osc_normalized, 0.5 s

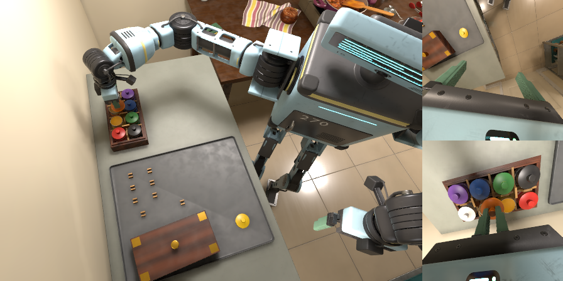R 227 -759 131, 0 1 -100, 81 58 1, 14. L 480 20 357, 0 -1 -100, 0 100 -1, 110. Base. Camera 657 -293 946, -45 -8 -89, -32 94 8

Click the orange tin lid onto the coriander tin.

[-0.043, -0.167, -0.067, 0.000, 0.000, 0.000, 1.00, 0.000, 0.000, 0.000, 0.000, 0.000, 0.000, -1.00, 0.000, 0.000, 0.000]
